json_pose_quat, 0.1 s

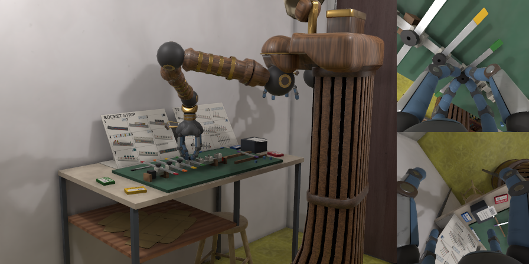R 450 -678 318, 0 0 -100, 0 100 0, 195, tips 0 -110 179, 109 0 179, 0 109 179, -109 0 179. L 548 199 89, 0 0 -100, 95 -31 0, 21, tips 0 20 178, 20 0 177, 0 -21 177, -20 1 178. Base. Camera -612 1918 573, 53 -83 -17, -84 -54 0
{"right": {"position": [0.450, -0.678, 0.318], "rotation": [0.001, 0.000, -1.000, -0.001], "gripper": 0.195, "thumb": [0.000, -0.110, 0.179], "index": [0.109, 0.000, 0.179], "middle": [0.000, 0.109, 0.179], "ring": [-0.109, 0.000, 0.179]}, "left": {"position": [0.548, 0.199, 0.089], "rotation": [0.001, -0.810, -0.587, 0.000], "gripper": 0.021, "thumb": [0.000, 0.020, 0.178], "index": [0.020, 0.000, 0.177], "middle": [0.000, -0.021, 0.177], "ring": [-0.020, 0.001, 0.178]}, "base": [0.000, 0.000, 0.000]}

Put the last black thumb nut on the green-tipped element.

{"right": {"rotation": [0.000, 0.000, -1.000, -0.001]}, "left": {"position": [0.548, 0.199, 0.090], "rotation": [0.001, -0.912, -0.411, 0.000], "gripper": 0.006, "thumb": [0.000, 0.016, 0.175], "index": [0.014, 0.001, 0.174], "middle": [0.000, -0.014, 0.174], "ring": [-0.014, 0.001, 0.174]}}
